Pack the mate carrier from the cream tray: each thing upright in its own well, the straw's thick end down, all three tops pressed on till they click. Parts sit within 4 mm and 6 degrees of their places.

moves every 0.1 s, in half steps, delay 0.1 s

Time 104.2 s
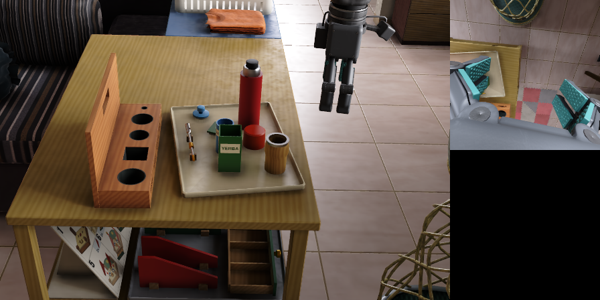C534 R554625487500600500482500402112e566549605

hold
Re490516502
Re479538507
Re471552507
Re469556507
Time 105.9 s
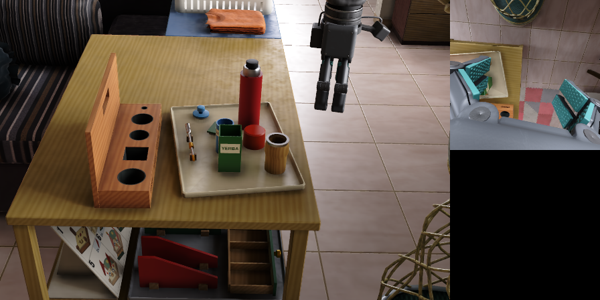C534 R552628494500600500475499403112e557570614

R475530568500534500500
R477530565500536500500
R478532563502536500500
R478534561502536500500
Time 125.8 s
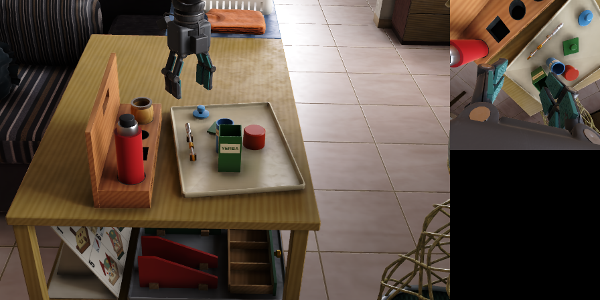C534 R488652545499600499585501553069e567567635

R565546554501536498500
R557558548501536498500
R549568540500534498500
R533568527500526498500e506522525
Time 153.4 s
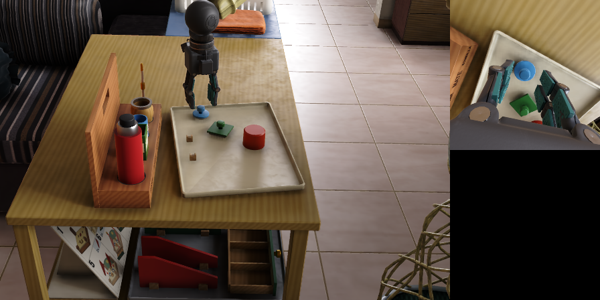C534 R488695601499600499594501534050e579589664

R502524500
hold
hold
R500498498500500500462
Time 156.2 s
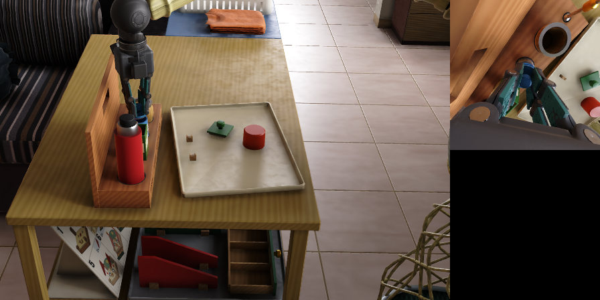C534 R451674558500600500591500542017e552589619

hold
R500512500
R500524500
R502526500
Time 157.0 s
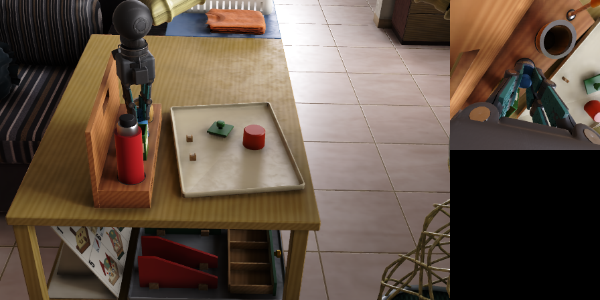C534 R452678559499600499591501541017e552592619

R500536500
hold
R500532500
R500518500
R500506500
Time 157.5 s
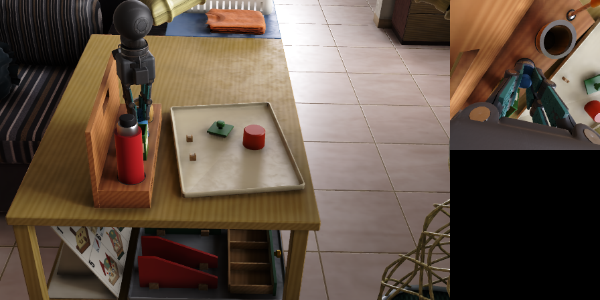C534 R452678559499600499591501541017e552591619

R500504500
hold
hold
R500500500
hold
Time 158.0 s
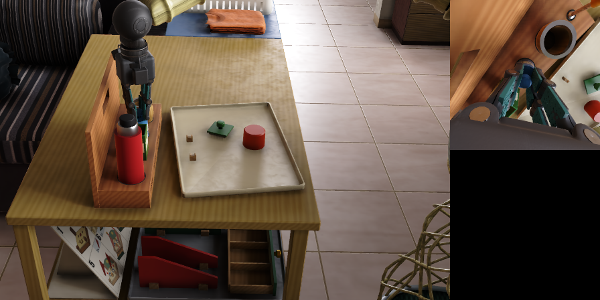C534 R451678558499600499591501542017e552591619

hold
hold
R500500500500500500518
hold
hold
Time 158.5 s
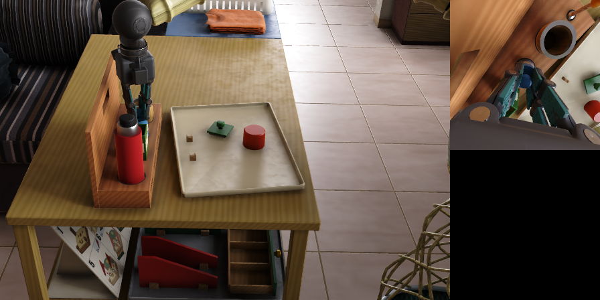C534 R451678559500600499591501542027e552591619

hold
hold
hold
R502480500
R507460502500498500500
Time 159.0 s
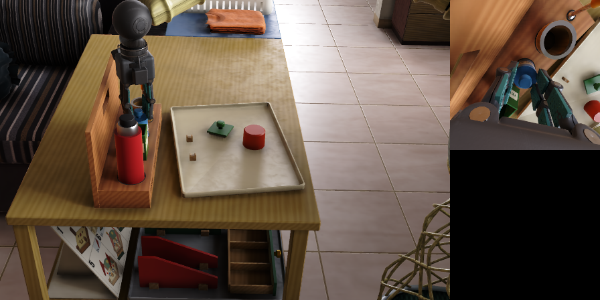C534 R451678559500600499591500542035e552590619

R530442513500488500500
R558440525500476500500
R581456538500468500500
R595482545500464500500
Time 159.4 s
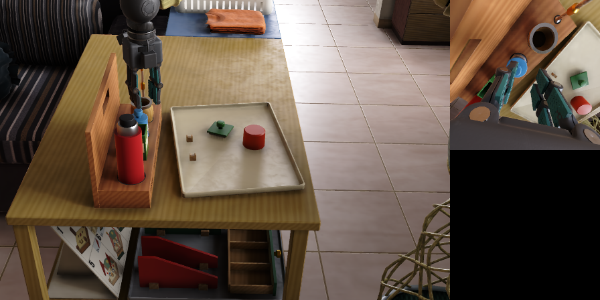C534 R460666563499600500585501553035e560581631

R600500546500464498500
R601510545500464498515
R599520544501462498500
R597532543501462498500
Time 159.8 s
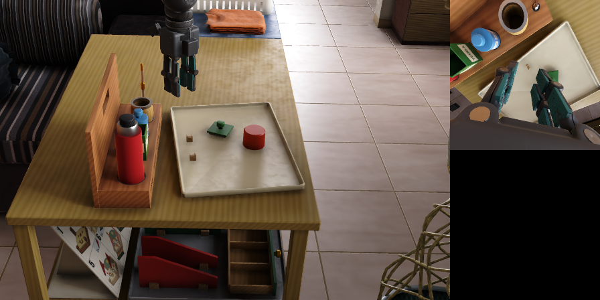C534 R482666573498600500568501574049e572577650

R586552539500462498500
R574568534500464498500e534536558
R551574523500470498500
R530568513500478498500
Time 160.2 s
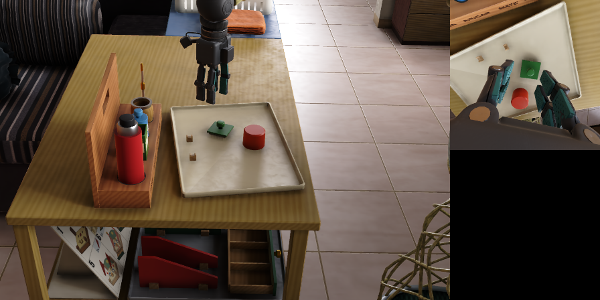C534 R500678581499600500545501589050e580583663

R514552505500486498500
R506536501
R502518500
hold
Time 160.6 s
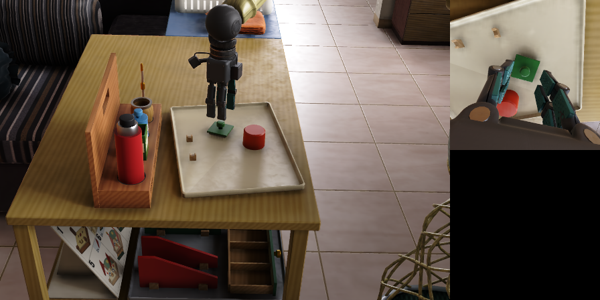C534 R502689582500600499537501593050e580587663

hold
hold
hold
R500518500
R500538498502502500500
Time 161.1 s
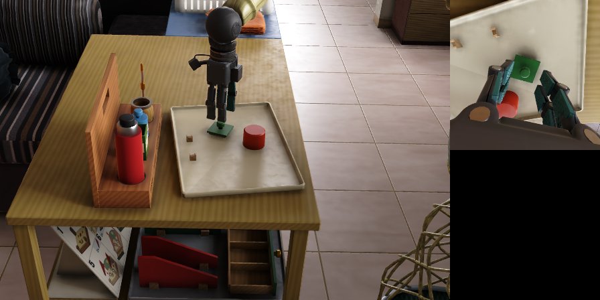C534 R502690582500600499537501593050e579588663

R500546498
R500542498
R500524500
hold
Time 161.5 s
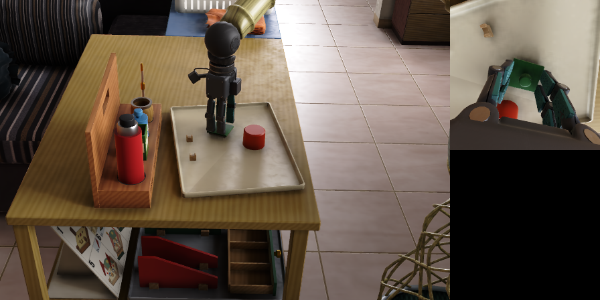C534 R502699582500600500538500593050e577591662

hold
R500500500500500500462
hold
hold
hold
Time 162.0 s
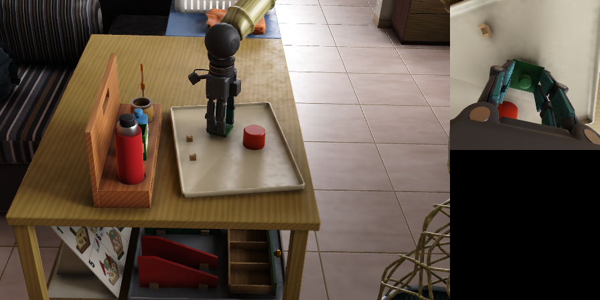C534 R502699582500600500538500593027e577592662

hold
hold
hold
R502500500500500500490
hold
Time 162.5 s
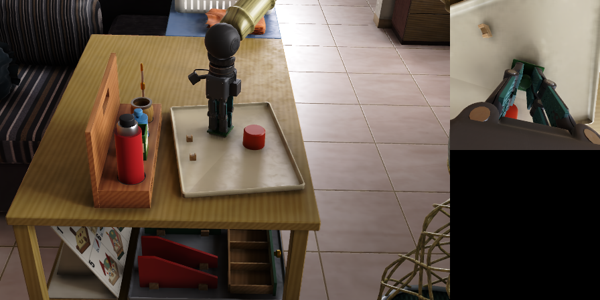C534 R502699582500600500538500593018e577591662

hold
hold
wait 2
R500478498
R497452497
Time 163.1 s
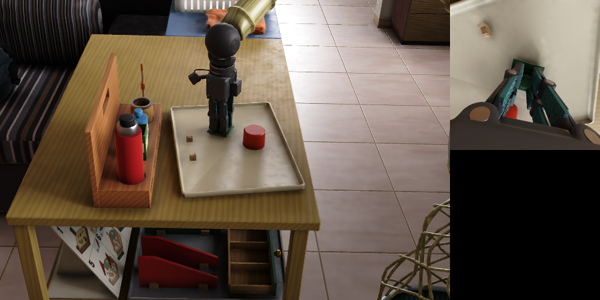C534 R502699582500600500538500593017e577591662

R492424492500496500500
R484406485500490500500e509464496
R469404473500486500500e495468481
R455414457500484500500
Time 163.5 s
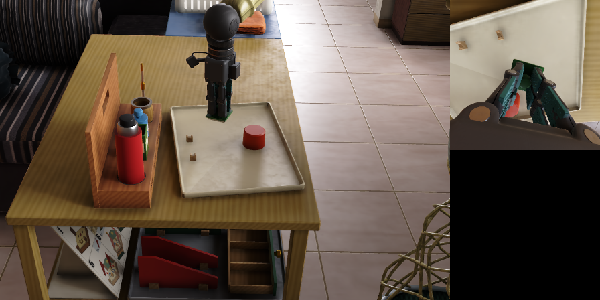C534 R499681580499600500533501594017e578583660

R439430445500484500500
R429444437500482500500
R424460434500482500500
R422470430500484502500
